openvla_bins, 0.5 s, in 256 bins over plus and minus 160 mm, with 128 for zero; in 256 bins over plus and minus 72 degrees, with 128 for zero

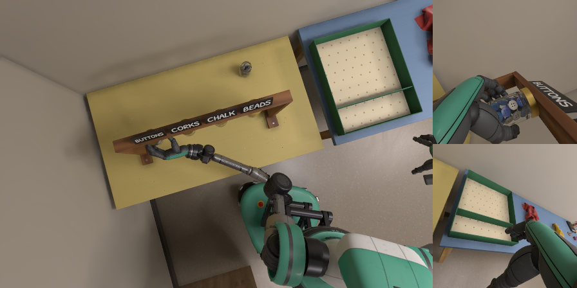R 700 39 889, 1 7 100, 14 -99 7, 96, tips 15 -12 123, 21 106 124, 4 106 125, -13 107 122, -28 104 102. L -231 -21 974, -61 -70 -37, 74 -67 4, 53, tips 17 -13 125, 22 -82 126, 4 -82 126, -13 -80 122, -28 -78 109. Base. Camera 1247, -1 -7 -100

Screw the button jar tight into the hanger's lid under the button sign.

128 128 128 128 128 128 255 128 128 128 128 128 128 128 128 128 128 128 128 128 128 128 125 129 126 129 131 178 180 127 134 128 127 124 128 128 123 128 128 122 128 129 121 128 128 128 128
